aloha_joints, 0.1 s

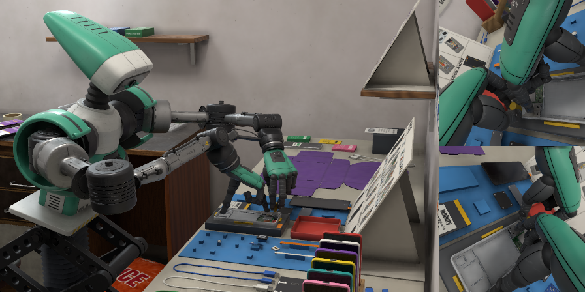R joints 103 40 -83 114 68 -69 48, 517 -8 45, -9 3 -100, 86 51 -7, 71, tips 15 -12 123, 16 105 124, 7 43 74, -10 40 66, -21 39 59. L joints 97 39 -75 96 87 -59 -5, 586 24 56, 3 -5 -100, -50 87 -6, 4, tips 15 -36 125, 24 -55 126, 5 -56 125, -10 -43 56, -22 -41 51. Torso joints 129. Base. Camera 907 -1483 614, -29 92 -25, 96 29 -2
[1.695, 0.683, -1.317, 1.676, 1.523, -1.026, -0.096, 0.04, 0.015, -0.036, 0.125, 0.024, -0.055, 0.126, 0.005, -0.056, 0.125, -0.010, -0.043, 0.056, -0.022, -0.041, 0.051, 1.791, 0.692, -1.447, 1.989, 1.187, -1.206, 0.835, 0.74, 0.015, -0.012, 0.123, 0.016, 0.105, 0.124, 0.007, 0.043, 0.074, -0.010, 0.040, 0.066, -0.021, 0.039, 0.059, 0.129, 0.000, 0.000, 0.000]

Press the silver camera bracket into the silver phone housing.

[1.695, 0.680, -1.317, 1.673, 1.521, -1.026, -0.095, 0.00, 0.016, -0.047, 0.122, 0.022, -0.048, 0.123, 0.006, -0.051, 0.123, -0.010, -0.043, 0.056, -0.022, -0.041, 0.051, 1.781, 0.693, -1.452, 1.988, 1.175, -1.198, 0.837, 0.74, 0.015, -0.012, 0.123, 0.016, 0.106, 0.124, 0.007, 0.043, 0.074, -0.010, 0.040, 0.066, -0.021, 0.039, 0.059, 0.129, 0.000, 0.000, 0.000]
